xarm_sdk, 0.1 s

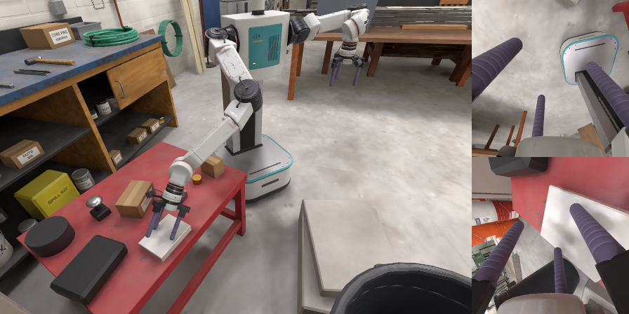R 591 -746 65, 37 -60 -71, -92 -14 -36, 87. L 378 301 356, 0 0 -100, 0 -100 0, 116. Camera 1198 -710 804, -72 35 -61, 46 89 -4
right.set_servo_cartesian([590.8, -746.2, 65.0, -153.3, -37.6, -98.3])
right.set_gripper_position(637)
left.set_servo_cartesian([378.0, 301.1, 355.7, -180.0, 0.1, 0.0])
left.set_gripper_position(850)

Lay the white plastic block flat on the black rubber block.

right.set_servo_cartesian([590.3, -745.6, 57.0, -153.3, -37.6, -98.3])
left.set_servo_cartesian([378.1, 301.1, 355.6, -179.9, 0.0, 0.0])
